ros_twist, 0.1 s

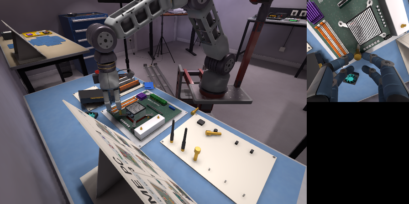R 676 -531 77, 1 0 -100, 97 25 1, 19, tips 18 -17 147, 18 18 147, -18 17 146, -18 -18 146. Base. Camera 1159 -365 439, -81 -1 -59, -1 100 -1

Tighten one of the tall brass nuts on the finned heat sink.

twist: {linear: {x: 0.034, y: 0.023, z: 0.008}, angular: {x: -0.03, y: 0.00, z: 2.08}}
gripper: {position: 0.020}
thumb: {thumb_x: 0.000, thumb_y: 0.000, thumb_z: 0.000}
index: {index_x: 0.000, index_y: 0.000, index_z: 0.000}
middle: {middle_x: 0.000, middle_y: 0.000, middle_z: 0.000}
ring: {ring_x: 0.000, ring_y: 0.000, ring_z: 0.000}
cmd_vel: {linear: {x: 0.000, y: 0.000}, angular: {z: 0.00}}
